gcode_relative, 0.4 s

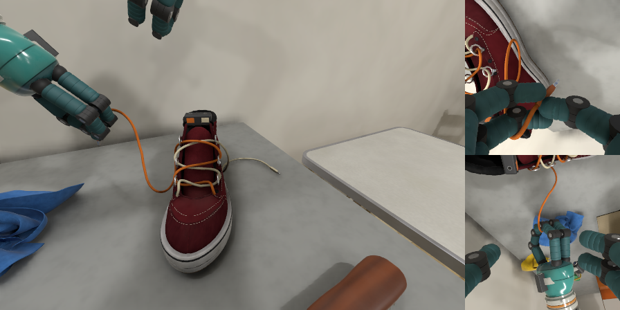R 491 6 1074, 7 47 -88, -99 12 -1, 72, tips 0 -48 146, 12 40 142, -12 40 142. L 510 107 933, 15 -52 -84, 67 68 -30, 0, tips 0 6 128, 12 -5 131, -12 2 127. Base. Head -12 30. Camera 196 -19 1058, 85 -18 -50, -21 -98 0

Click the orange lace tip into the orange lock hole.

T1 G91 G1 X-2.2 Y-77.9 Z-11.0 A8.6 B-1.7 C-4.8 S61.0
T1 M100 (thumb) 0.0 2.5 -1.3
T1 M100 (index) 0.0 -3.7 -2.5
T1 M100 (middle) 0.0 -3.7 -2.4
T2 G91 G1 X26.2 Y-60.3 Z48.3 A-12.2 B6.6 C23.8 S0.1
